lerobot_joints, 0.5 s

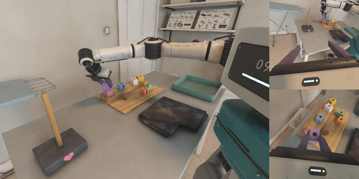R joints 88 29 -95 46 -122 105 119, 580 -464 930, -16 -62 -76, -97 25 0, 40. L joints 7 61 22 102 -62 91 -31, 420 324 1052, 29 -82 -50, -80 -49 33, 128. Torso joints 346. Base. Camera 404 257 1254, 1 -90 -44, -100 -2 2
{"right_j1.pos": 87.7, "right_j2.pos": 28.7, "right_j3.pos": -95.1, "right_j4.pos": 46.0, "right_j5.pos": -121.6, "right_j6.pos": 105.2, "right_j7.pos": 118.9, "right_grip.pos": 31, "left_j1.pos": 6.7, "left_j2.pos": 60.9, "left_j3.pos": 22.5, "left_j4.pos": 101.7, "left_j5.pos": -62.0, "left_j6.pos": 91.1, "left_j7.pos": -30.5, "left_grip.pos": 100, "t1.pos": 346.2, "forward.pos": 0.0, "left.pos": 0.0, "turn_left.pos": 0.0}

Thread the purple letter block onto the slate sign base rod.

{"right_j1.pos": 91.6, "right_j2.pos": 29.0, "right_j3.pos": -96.4, "right_j4.pos": 49.1, "right_j5.pos": -124.6, "right_j6.pos": 95.8, "right_j7.pos": 102.2, "right_grip.pos": 20, "left_j1.pos": 6.7, "left_j2.pos": 60.9, "left_j3.pos": 22.5, "left_j4.pos": 101.7, "left_j5.pos": -62.0, "left_j6.pos": 91.1, "left_j7.pos": -30.5, "left_grip.pos": 100, "t1.pos": 346.2, "forward.pos": 0.0, "left.pos": 0.0, "turn_left.pos": 0.0}
